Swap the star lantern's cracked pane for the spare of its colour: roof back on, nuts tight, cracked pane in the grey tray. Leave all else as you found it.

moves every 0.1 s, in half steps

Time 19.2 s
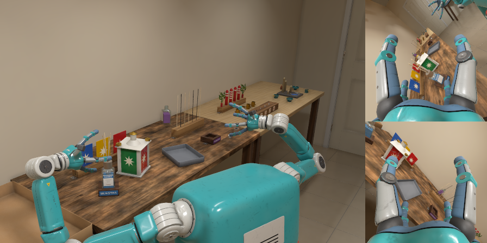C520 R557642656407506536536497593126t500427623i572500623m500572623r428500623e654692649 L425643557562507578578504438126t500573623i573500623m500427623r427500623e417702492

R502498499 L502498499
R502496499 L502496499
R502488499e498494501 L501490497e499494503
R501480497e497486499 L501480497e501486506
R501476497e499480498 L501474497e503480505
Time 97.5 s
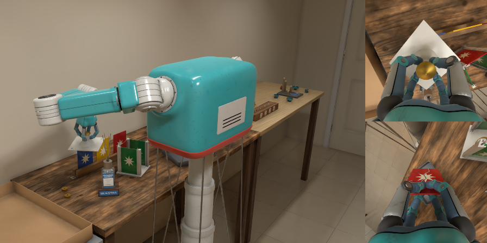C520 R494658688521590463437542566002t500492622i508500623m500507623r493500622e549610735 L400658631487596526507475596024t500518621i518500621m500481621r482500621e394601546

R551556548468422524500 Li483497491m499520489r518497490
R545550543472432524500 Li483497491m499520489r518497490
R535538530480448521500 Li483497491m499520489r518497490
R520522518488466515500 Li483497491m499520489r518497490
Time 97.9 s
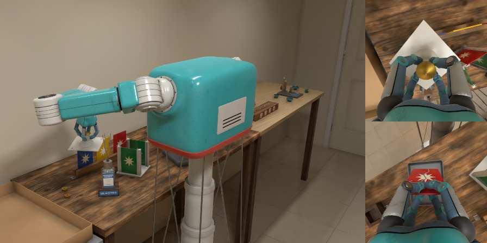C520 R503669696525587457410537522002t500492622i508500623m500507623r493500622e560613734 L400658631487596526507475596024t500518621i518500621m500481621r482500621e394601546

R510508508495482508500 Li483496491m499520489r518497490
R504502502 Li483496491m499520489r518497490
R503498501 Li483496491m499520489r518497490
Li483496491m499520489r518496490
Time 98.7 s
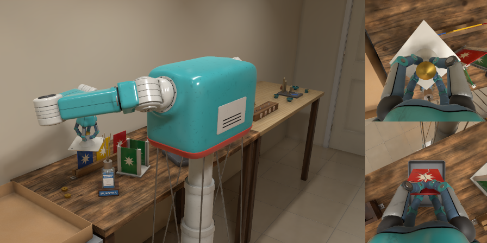C520 R503672696526586456408536517002t500492622i508500623m500507623r493500622e561615734 L400658631487596526507475596024t500518621i518500621m500481621r482500620e394601546

R504540488492500495500 Li483496491m499520488r518496490
R506546487492498495500 Li483496491m499520488r518496490
R505544490493500497500 Li483496491r518496490
R504538491493500497500 Li483496491m499520489r518496490
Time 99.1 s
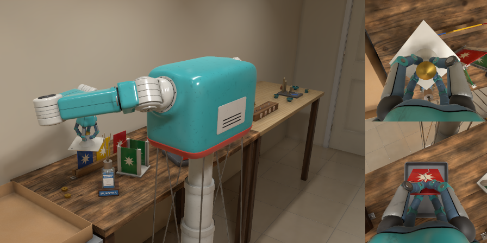C520 R505682694529582451410540515002t500492622i508500623m500507623r493500622e560620731 L399658631487596526507475596023t500518621i518500621m500481621r482500620e394601546

R504528495494500499500 Li483496491m499520489r518496490
R500524500497500499500t500507496i488500493m500488493r511500493 Li483496491m499520489r518496490
R496524509t500501500i499500500m500499500r501500500 Li483496491m499520489r518496490
R492526514504500502500t500498500i501500500m500501500r499500500 Li483496491m499520489r518496490
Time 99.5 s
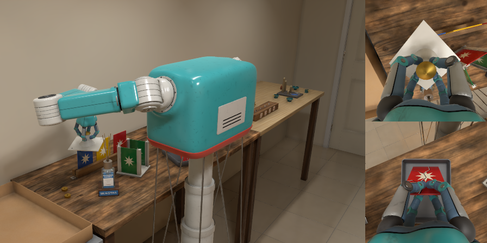C520 R504687694529581450410541514003t500491622i509500623m500508623r492500623e559624730 L400658631487596526507475596023t500518621i518500621m500481621r482500620e394601546

R491530515508500505500t500497500i503500500m500502500r498500500 Li483496491m499520489r518496490
R492532514510500505500t500496499i503500499m500503499r497500499 Li483496491m499520489r518496490
R494534513510500505500t500491500i509500500m500509499r491500499 Li483496491m499520489r518496490
R495536508511500507500t500485501i516500500m500516499r484500499 Li483496491m499520489r518496490
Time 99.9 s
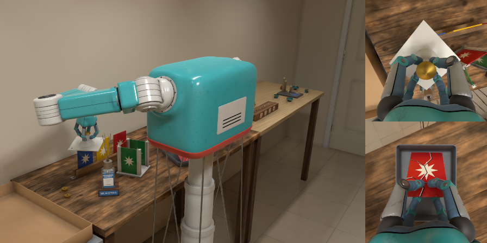C520 R502696698526586456408536516016t500484622i515500623m500514623r486500623e557626728 L400658631487596526507475596023t500518621i518500621m500481621r482500620e394601546

R498534504515500509500t500489501i517500500m500517499r483500499 Li483496491m499520489r518496490
R498526504515500509500i509500500m500510500r490500500 Li483496491m499520489r518496490
R496518509514500508500i503500500m500503500r497500500 Li483496491m499520489r518496490
R492512514511500507500i499500500r501500501 Li483496491m499520489r518496490
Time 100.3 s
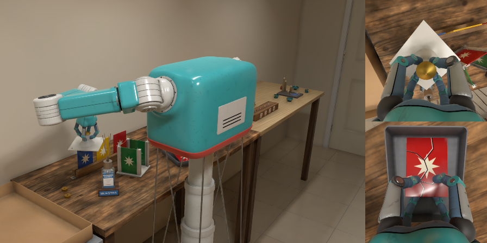C520 R501702700520592465406528519037t500476623i526500623m500526623r474500622e558628728 L400658631487596526507475596023t500518621i518500621m500481621r482500620e394601546

R488506519510500505500m500498500 Li483496491m499520489r518496490
R489500521508500505500 Li483496491m499520489r518496490
R492498514505502504500r501500500 Li483496491m499520489r518496490
R495498508504502502500 Li483496491m499520489r518496490
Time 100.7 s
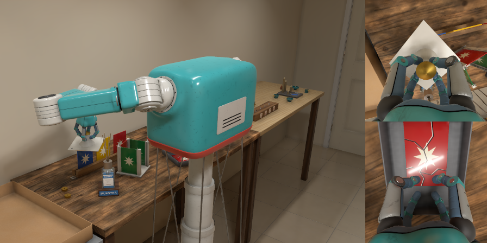C520 R498703704517594470405524522036t500476623i525500623m500525623r475500623e557627728 L399658631487596526507475596023t500518621i518500621m500481621r482500620e394601546

R499498503 Li483496491m499520489r518496490
Li483496491m499520489r518496490
Li483496491m499520489r518496490
Li483496491m499520489r518496490
R502490499 Li483496491m499520489r518496490
R502480499 Li483496491m499520489r518496490
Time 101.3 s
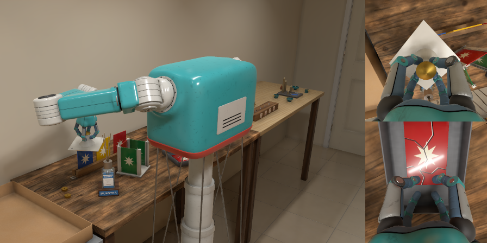C520 R498703704517594470405524522036t500476623i525500623m500525623r475500623e558627728 L400658631487596526507475596023t500518621i518500621m500481621r482500620e394601546

R500462500502504499500 Li483496491m499520489r518496490
R496438498504516495500 Li483496491m499520489r518496490
R488414496508536490500t500505500i496500500m500496500r505500500 Li483496491m499520489r518496490
R474400495514558484500 Li483496491m499520488r518496490
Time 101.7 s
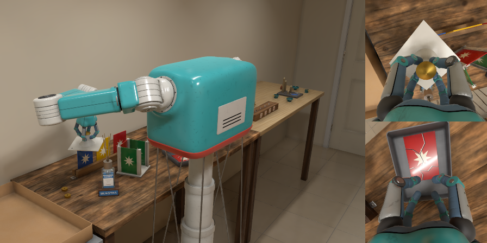C520 R496687704516595472413527541032t500478623i524500623m500523623r477500623e558621731 L400658631487596526507475596023t500518621i518500621m500481621r482500620e394601546

R460396492518578480500r505500500 Li483496491m499520488r518496490
R446396489521590480500t500501500r501500500 Li483496491m499520488r518496490
R433402487524596483500t500504498i494500498m500494498r507500497 Li483496491m499520489r518496490
R425410485526598484500t500501500i498500500m500498500r501500500 Li483496491m499520489r518496490
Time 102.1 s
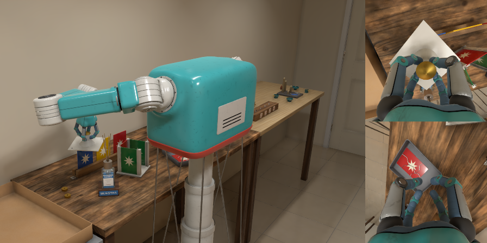C520 R483666702512597479463524590024t500482622i520500622m500519622r482500622e549614733 L400658631487596526507475596023t500518621i518500621m500481621r482500620e394601546

R416426481525600487500t500504498i495500498m500495498r506500497 Li483496491m499520489r518496490
R403444480524602493500t500508497i489500495m500489495r512500495 Li483496491m499520489r518496490
R393466479523600495500t500499501i501500501m500501501r499500501 Li483496491m499520489r518496490
R388484478521600496500t500501500i498500500m500498500r502500500 Li483496491m499520488r518496490
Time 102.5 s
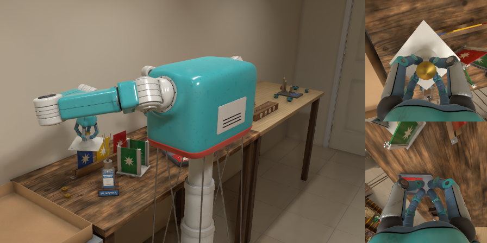C520 R460655698505599490537507593015t500485621i514500620m500514621r487500621e529610729 L400658631487596526507475596023t500518621i518500621m500481621r482500620e394601546

R385494477518602498500t500494503i506500504m500506504r492500504e401502446 Li483496491m499520488r518496490
R385498477514602501500m500504502r495500502e405502437 Li483496491m499520489r518496490
R391500480511594503500 Li483496491m499520489r518496490
R402506483508584502500t500499500 Li483496491m499520488r518496490
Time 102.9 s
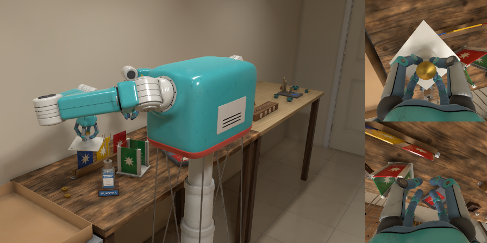C520 R435656693501600498590500544024t500481623i519500623m500518623r482500623e508609716 L399658631487596526507475596023t500518621i518500621m500481621r482500620e394600546

R422514484506568501500i501500500 Li483496491m499520488r518496490
R449522489503544501500 Li483496491m499520488r518496490
R471524495501524502500 Li483496491m499520489r518496490
R489518497501510502500 Li483496491m499520489r518496490
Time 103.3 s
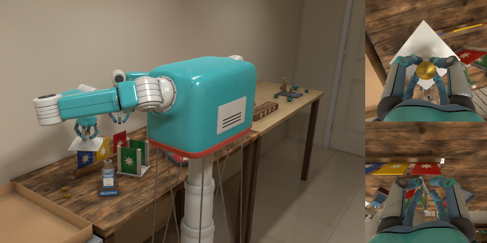C520 R425660691501600500599500516024t500481623i519500623m500519623r481500623e497608705 L399658631487596526507475596023t500518621i518500621m500481621r482500620e394601546

R497510499 Li483496491m499520488r518496490
R502502499 Li483496491m499520488r518496490
Li483496491m499520488r518496490
Li483496491m499520488r518496490
